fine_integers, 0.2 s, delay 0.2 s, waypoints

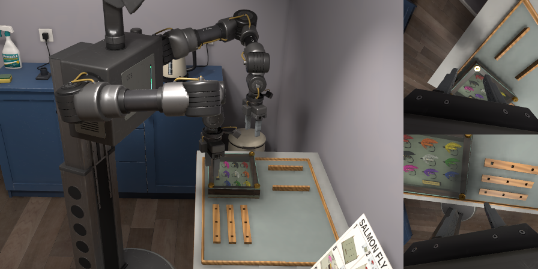R 392 25 970, 1 0 -100, 68 -73 0, 60. L 438 354 970, 0 -1 -100, 77 -64 1, 60. Base. Camera 872 -1244 1850, -33 81 -48, 92 39 1
39172,2463,96991,-29201,-11559,-151,5973,43835,35414,96972,28386,13245,9,5959,0,0,0

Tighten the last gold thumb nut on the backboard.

40798,-1438,99075,-29184,-11581,-73,5973,42156,39408,99061,28420,13276,-43,5959,-3,0,-7
